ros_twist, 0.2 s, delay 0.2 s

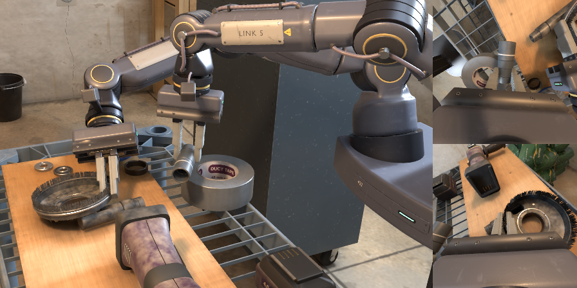R 699 -119 928, 18 80 -58, 94 -31 -14, 7. L 546 -140 964, 5 2 -100, 84 -53 3, 26. Camera 884 671 1389, -40 -82 -42, -91 42 4

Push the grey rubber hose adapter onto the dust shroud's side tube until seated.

right_twist: {linear: {x: 0.000, y: 0.000, z: 0.000}, angular: {x: 0.00, y: 0.00, z: 0.00}}
right_gripper: {position: 0.000}
left_twist: {linear: {x: 0.041, y: 0.025, z: -0.013}, angular: {x: 0.01, y: -0.23, z: -1.22}}
left_gripper: {position: 0.000}
